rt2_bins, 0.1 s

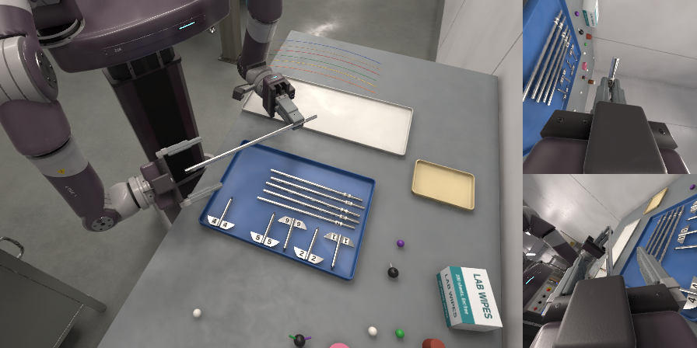R 440 -61 176, 10 100 1, 77 -7 -63, 93. L 450 174 171, 99 -10 -3, 3 0 100, 9. Base. Camera 829 -187 717, -46 32 -83, 57 82 0

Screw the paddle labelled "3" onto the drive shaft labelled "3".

0 128 128 127 128 128 128 1 128 128 128 128 128 128 255 128 128 128
